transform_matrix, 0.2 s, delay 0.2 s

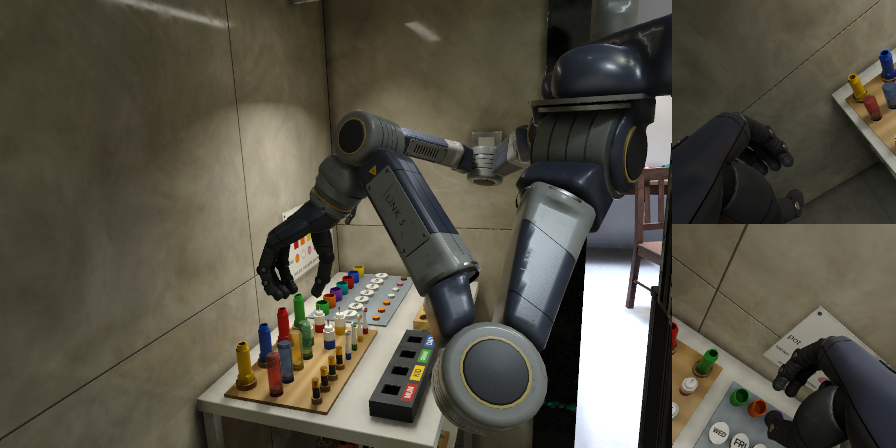R 580 -264 280, -1 0 -100, 100 0 -1, 21, tips 16 31 122, 23 67 124, 6 69 123, -10 40 65, -21 39 59. L 443 259 303, 0 0 -100, -100 1 0, 27, tips 16 -29 123, 21 -68 125, 4 -73 125, -12 -75 122, -27 -77 110. Base. Camera 154 843 545, 36 -90 -23, -93 -36 -6
right matrix: -0.002 1.000 -0.009 0.580 1.000 0.002 0.002 -0.264 0.002 -0.009 -1.000 0.280; gripper: 0.021; thumb: 0.016 0.031 0.122; index: 0.023 0.067 0.124; middle: 0.006 0.069 0.123; ring: -0.010 0.040 0.065; little: -0.021 0.039 0.059
left matrix: -0.009 -1.000 -0.001 0.443 -1.000 0.009 -0.001 0.259 0.001 0.001 -1.000 0.303; gripper: 0.027; thumb: 0.016 -0.029 0.123; index: 0.021 -0.068 0.125; middle: 0.004 -0.073 0.125; ring: -0.012 -0.075 0.122; little: -0.027 -0.077 0.110
base: 0.000 0.000 0.000

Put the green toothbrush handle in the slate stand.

right matrix: 0.007 1.000 0.000 0.632 1.000 -0.007 -0.003 -0.216 -0.003 0.000 -1.000 0.196; gripper: 0.039; thumb: 0.015 0.020 0.124; index: 0.024 0.074 0.125; middle: 0.006 0.074 0.125; ring: -0.010 0.040 0.066; little: -0.021 0.039 0.060
left matrix: -0.002 -1.000 0.000 0.443 -1.000 0.002 -0.001 0.259 0.001 0.000 -1.000 0.303; gripper: 0.039; thumb: 0.015 -0.020 0.124; index: 0.021 -0.074 0.125; middle: 0.004 -0.074 0.125
